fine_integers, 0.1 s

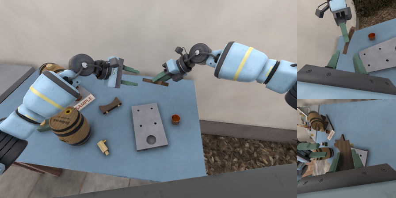R 614 -106 180, 18 70 -69, 36 -70 -62, 32. L 602 -5 216, 22 -81 -54, -73 23 -64, 42. Base. Camera 169 -9 592, 63 -8 -77, -12 -99 0
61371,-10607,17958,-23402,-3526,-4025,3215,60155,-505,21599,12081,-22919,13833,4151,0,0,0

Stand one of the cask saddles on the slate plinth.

60495,-9428,19109,-22519,-4493,-3120,2250,60154,-476,21601,12077,-22919,13837,4151,-6,-3,0
